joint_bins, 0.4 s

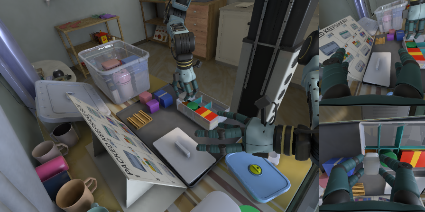R joints 6 34 -53 116 25 -90 -33, 289 -123 84, 0 0 -100, 0 100 0, 29, tips 19 -23 131, 19 22 131, -19 22 131, -19 -24 131. L joints -2 -8 25 91 -113 94 157, 431 131 177, 31 -91 -28, -93 -24 -28, 112, tips 19 66 131, 19 -66 131, -19 -66 131, -19 66 131. Torso joints 759. Base. Camera 688 308 513, -40 -66 -63, -79 60 -12

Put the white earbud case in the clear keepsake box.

128 128 129 123 128 133 125 32 128 128 128 128 128 128 128 128 128 128 128 128 128 128 128 128 128 128 128 255 128 128 128 128 128 128 128 128 128 128 128 128 128 128 128 128
